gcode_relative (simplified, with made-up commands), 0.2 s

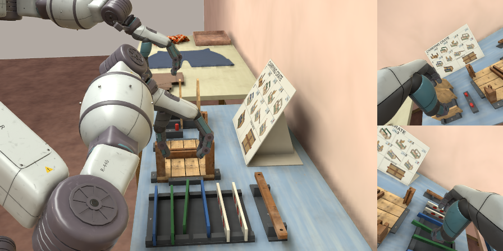R 621 -123 160, 5 -3 -100, 94 -35 6, 65, tips 22 15 153, 30 100 155, 6 101 155. L 694 368 227, 9 -1 -100, -98 19 -9, 65, tips 21 -15 153, 30 -100 155, 6 -101 154. Base. Camera 353 -1053 623, 27 88 -38, 95 -30 -3

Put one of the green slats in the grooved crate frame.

T1 G91 G1 X0.5 Y-0.6 Z-20.3 A0.0 B0.0 C0.0 S47.2
T1 M100 (thumb) 0.0 5.0 0.0
T1 M100 (index) 0.0 -6.9 0.0
T1 M100 (middle) 0.0 -7.8 0.1
T2 G91 G1 X4.7 Y36.4 Z-21.3 A-0.2 B-1.7 C-2.7 S47.1
T2 M100 (thumb) -0.1 -5.0 0.0
T2 M100 (index) 0.0 6.8 0.0
T2 M100 (middle) 0.0 7.8 0.0
